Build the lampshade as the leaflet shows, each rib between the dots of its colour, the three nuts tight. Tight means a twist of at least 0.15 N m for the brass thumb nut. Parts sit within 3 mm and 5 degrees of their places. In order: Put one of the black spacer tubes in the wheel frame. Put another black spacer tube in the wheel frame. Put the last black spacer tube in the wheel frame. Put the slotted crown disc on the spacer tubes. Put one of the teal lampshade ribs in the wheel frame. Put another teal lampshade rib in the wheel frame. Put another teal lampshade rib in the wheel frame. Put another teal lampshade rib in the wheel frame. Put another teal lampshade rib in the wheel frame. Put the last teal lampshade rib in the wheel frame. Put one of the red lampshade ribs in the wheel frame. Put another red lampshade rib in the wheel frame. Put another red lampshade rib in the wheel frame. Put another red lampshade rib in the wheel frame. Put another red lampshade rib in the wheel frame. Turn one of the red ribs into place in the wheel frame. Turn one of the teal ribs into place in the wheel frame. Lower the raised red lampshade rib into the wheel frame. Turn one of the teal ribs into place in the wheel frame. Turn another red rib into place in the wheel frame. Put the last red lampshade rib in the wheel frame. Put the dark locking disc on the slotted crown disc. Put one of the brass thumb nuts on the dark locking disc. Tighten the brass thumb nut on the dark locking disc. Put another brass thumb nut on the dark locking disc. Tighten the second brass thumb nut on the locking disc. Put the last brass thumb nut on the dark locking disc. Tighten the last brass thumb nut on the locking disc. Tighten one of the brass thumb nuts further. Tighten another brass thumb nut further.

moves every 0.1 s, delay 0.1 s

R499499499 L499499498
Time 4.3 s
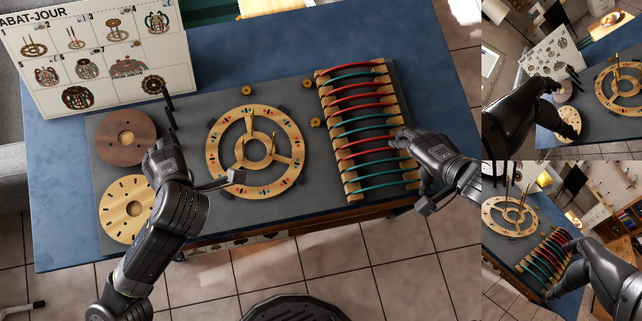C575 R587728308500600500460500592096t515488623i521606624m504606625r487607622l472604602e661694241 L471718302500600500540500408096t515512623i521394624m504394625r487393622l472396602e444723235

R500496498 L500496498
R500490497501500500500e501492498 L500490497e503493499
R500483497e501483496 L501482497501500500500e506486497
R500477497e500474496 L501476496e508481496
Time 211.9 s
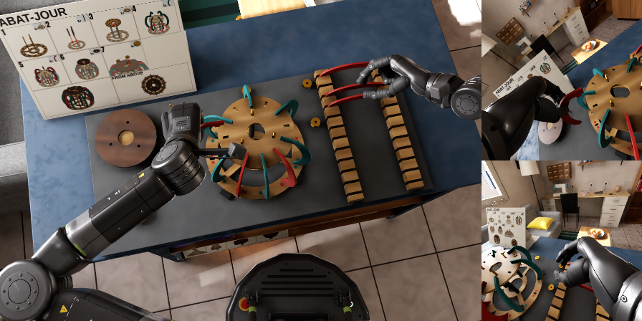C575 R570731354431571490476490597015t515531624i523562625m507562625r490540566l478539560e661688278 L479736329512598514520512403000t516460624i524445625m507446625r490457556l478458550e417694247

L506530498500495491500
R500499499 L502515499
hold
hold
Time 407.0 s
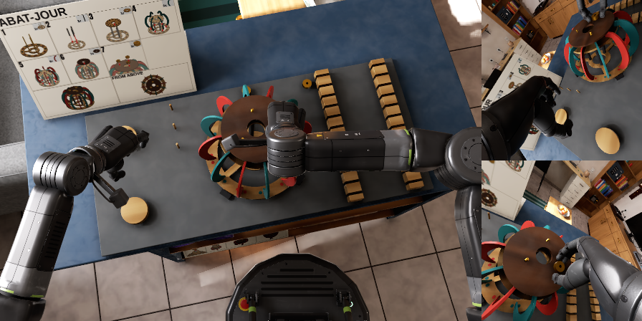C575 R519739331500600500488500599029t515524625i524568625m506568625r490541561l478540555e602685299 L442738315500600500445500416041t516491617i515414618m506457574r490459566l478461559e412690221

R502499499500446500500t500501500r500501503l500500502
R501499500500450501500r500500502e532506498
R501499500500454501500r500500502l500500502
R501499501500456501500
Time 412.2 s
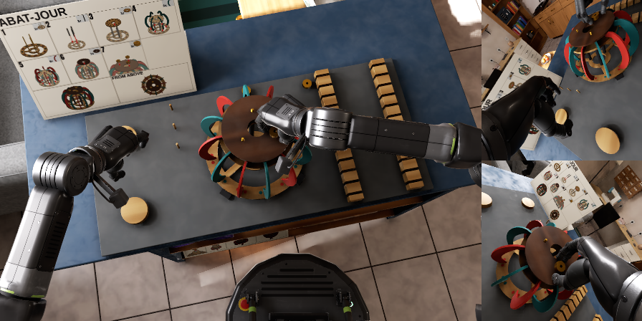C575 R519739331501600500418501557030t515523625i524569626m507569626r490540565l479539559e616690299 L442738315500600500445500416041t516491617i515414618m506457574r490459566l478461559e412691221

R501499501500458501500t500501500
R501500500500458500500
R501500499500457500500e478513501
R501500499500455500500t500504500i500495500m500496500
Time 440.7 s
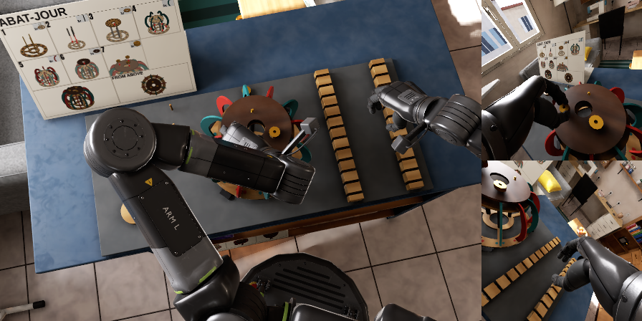C575 R580738339500600500448500585036t515522624i523572625m506572625r490540566l479539560e652687266 L502736327498594535584521450016t514471624i523444624m506436626r490457556l478458551e455664300

Li500497500m500498499
L501499499500499500500t500506500i500492501m500494500r500501501l500501501
L501499500496494498500i501488501m500494500r500501502
L500499500493488497500t500503500i501490501r500502506l500501504
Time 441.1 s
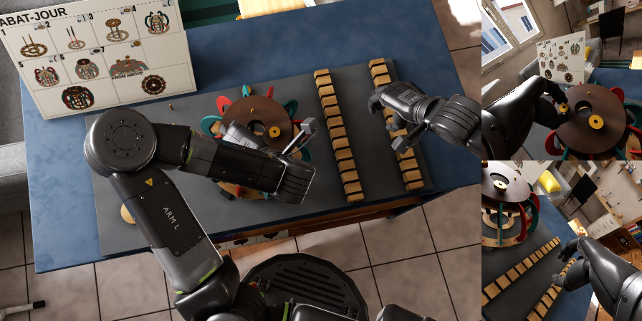C575 R580738339500600500448500585036t515522624i523572625m506572625r490540566l479539560e652687266 L502737327498594534585520451025t514475624i523438625m506432626r490458556l478459551e456664300

L500500501491484497500r500501504l500501504
L500500501491484497500t501500500i500497500l501501506
L500499501491484496500r500502503
L500499500490484496500i500499500r500502503l501501504
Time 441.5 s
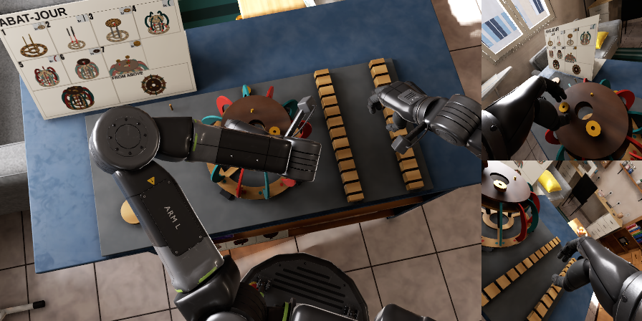C575 R580738339500600500448500585036t515522624i523572625m506572625r490540566l479539560e652687266 L502737328496598521594510469033t515477624i524430625m506429626r490459561l479461557e457665301

L500500500490484497500r500501503l500500502e505499503
L500501500491484497500l500500501
L500502501491484497500r500499501
L499502500491485497500t500498500i500502500m500504499r500499502
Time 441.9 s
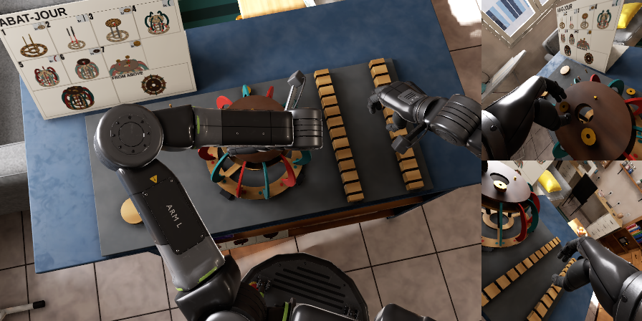C575 R580738339500600500448500585036t515522624i523572625m506572625r490540566l479539560e652687266 L502738328498600507600502491033t515477624i524429625m506429626r490461565l479461560e459665303

L499501500494491498500t500496500i500504500m500506499
Lt500496500i500504500
Lt500496500i500504500m500505500
Lt500497500i500504500m500504500
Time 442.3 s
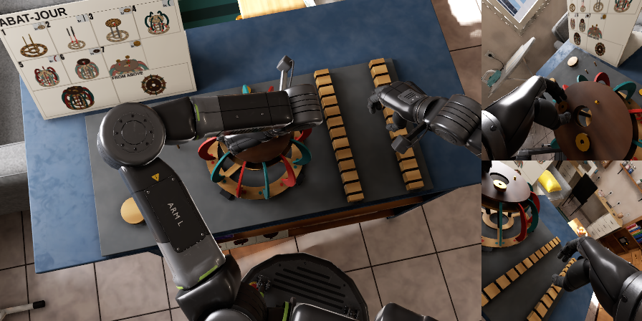C575 R580738339500600500448500585036t515522624i523572625m506572625r490540566l479539560e652687266 L501739328500600499600500502025t515474624i524433625m506435625r490460566l479461560e459666303

Lt500501500i500504500m500504500
Li500504500m500505500
Li500504500m500499500
Li500504500m500499500
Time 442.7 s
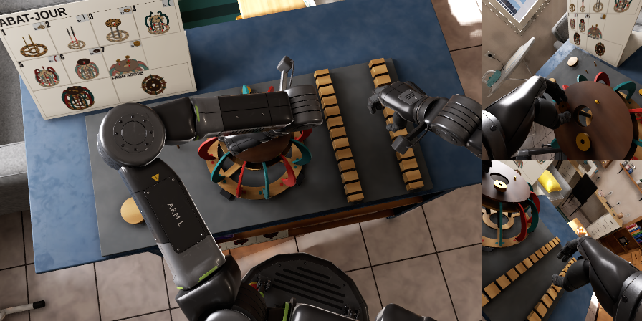C575 R580738339500600500448500585036t515522624i523572625m506572625r490540566l479539560e652687266 L501739328500600500600500502021t515474624i524439625m506438626r490460566l479461560e459666303

Li500505500
Lt500496499i500501499m500503499r500500499
Lt500495499i499501499r500500497l500500498
Li499502499m500504499
Lr500500497l501500497
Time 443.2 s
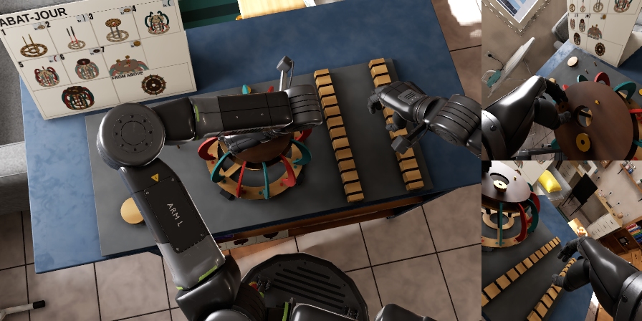C575 R580738339500600500448500585036t515522624i523572625m506572625r490540566l479539560e652687266 L501739328500600500600500502019t515473624i524439625m506438625r491460564l479461558e459666303

L502498498r499500497
Ll500499498
Lt500496500r500499498l500499498
Lt500495500i499504499r500499498
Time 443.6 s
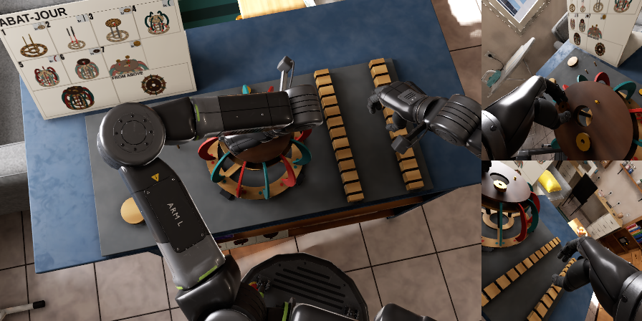C575 R580738339500600500448500585036t515522624i523572625m506572625r490540566l479539560e652687266 L501739328500600500600500502019t515472624i524439626m506438626r490459561l479460555e459666303

Lt500495499m500504498r500499498l500499498
Lt500495498m500505498r500499498
Lr500499498l500499498
L502499499500512500500t500495499
L502499499501533500500
L501499499501549499500e477498484
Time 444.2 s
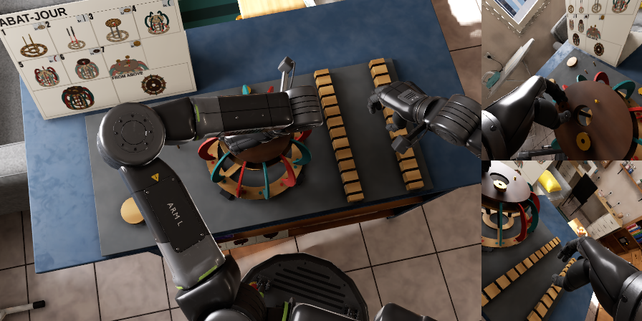C575 R580738339500600500448500585036t515522624i523572625m506572625r490540566l479539560e652687266 L502739328500600499600500496018t516472624i523439626m507438625r490458558l478459553e458666303

L501499498500556499500
L501499498500557500500
L502499498501556500500e453529466
L502499498501556500500
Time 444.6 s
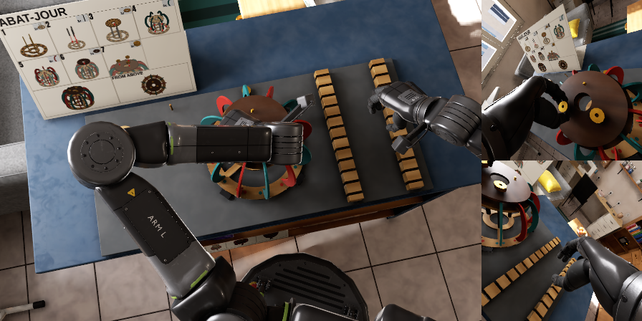C575 R580738339500600500448500585036t515522624i523572625m506572625r490540566l479539560e652687266 L502739328500600499563499423018t516472624i523439626m507439625r490458558l478459552e441671291

L500499498501555500500
L500499498501553500500
L501499498501551500500
L501499499501548500500
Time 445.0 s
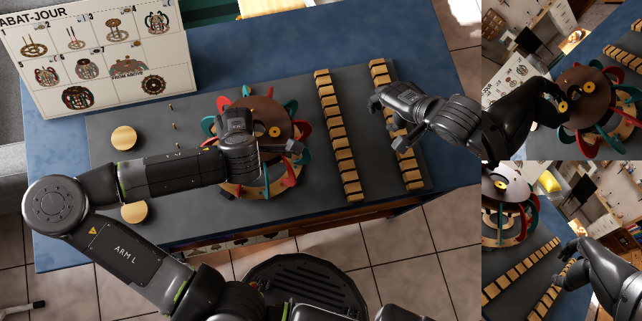C575 R580738339500600500448500585036t515522624i523572625m506572625r490540566l479539560e652687266 L502739328500600499492499400018t516472624i523439626m507439625r490458558l478459552e425685272

L500499499500546499500t498494499i500504499
L500499499500544499500
L500499499501544499500
L500499499501543499500
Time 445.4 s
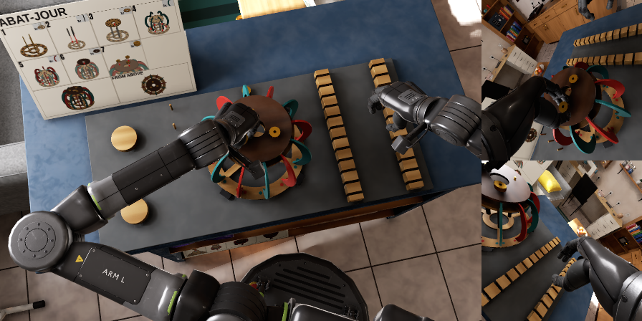C575 R580738339500600500448500585036t515522624i523572625m506572625r490540566l479539560e652687266 L502739327499600499433499426018t515472624i524439626m507439625r490458558l478459552e422690265

L499499499500544499500
L499499500500545500500
L500499500500547500500
L500499500500550500500
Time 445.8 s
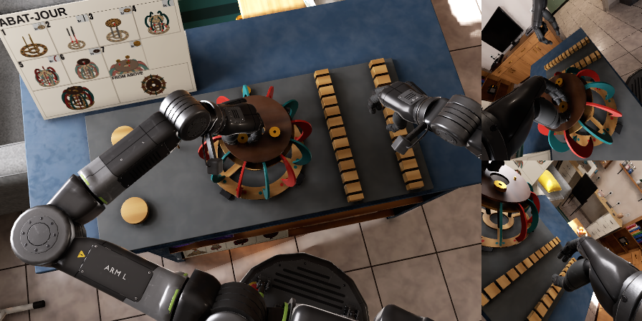C575 R580738339500600500448500585036t515522624i523572625m506572625r490540566l479539560e652687266 L502739327499600500402499481018t516472624i524439626m507439625r490458558l478459552e425686272

L500499500500554499500
L500499500500557499500e530483541
R501499499 L501499500500557500500
L501498500500544500500
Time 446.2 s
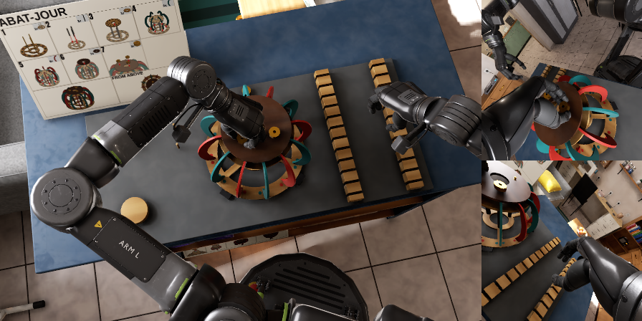C575 R580738339500600500448500585036t515522624i523572625m506572625r490540566l479539560e652687266 L502739327500600500417500555018t516472624i524439626m507439625r490458558l478459552e436680288

L501499500499523500500
L500499499500507500500t500497499i500502499m500501500
Lt500501500i500501500m500499500
L499499499500488501500i500499500m500498500
